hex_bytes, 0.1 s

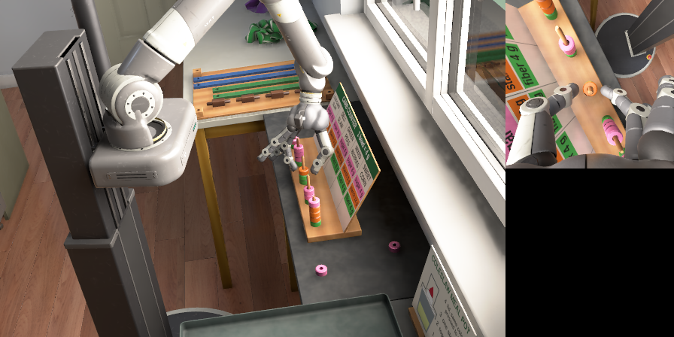R 35 1004 1459, -17 91 -37, -90 0 43, 39, tips 0 -31 176, 30 119 162, 0 31 178, -30 111 168. Camera 1083, -6 56 82, 99 11 0

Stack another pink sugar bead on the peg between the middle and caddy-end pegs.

8377FD7C3800800800BD180080080080080080080080080080085B7A6
